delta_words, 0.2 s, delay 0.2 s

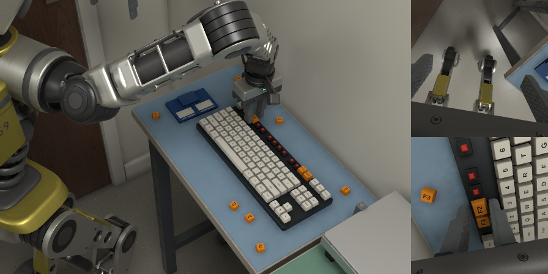R 122 986 949, -1 100 0, -85 -1 -53, 24. L -228 819 1164, 0 100 0, 87 0 -50, 110. Base. Camera 1025, 0 75 66, 100 0 0

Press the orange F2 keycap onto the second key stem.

R up 13 tipright 1 L right 0 B500500500
